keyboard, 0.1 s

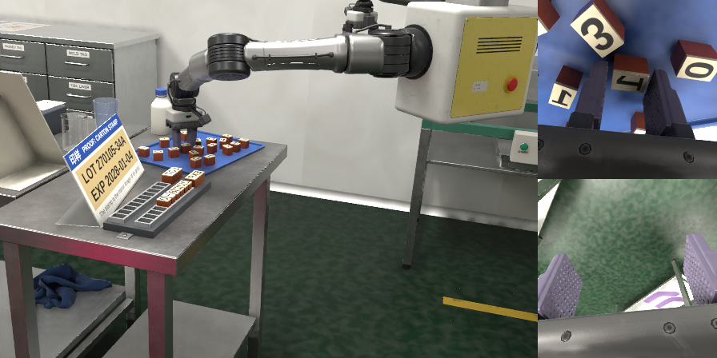R 318 271 2099, 0 100 0, 86 0 51, 94. L -223 539 1736, 0 100 0, -84 0 -53, 35. Base. Camera 572, 2 35 94, 100 -5 0

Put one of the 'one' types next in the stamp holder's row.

L> x4
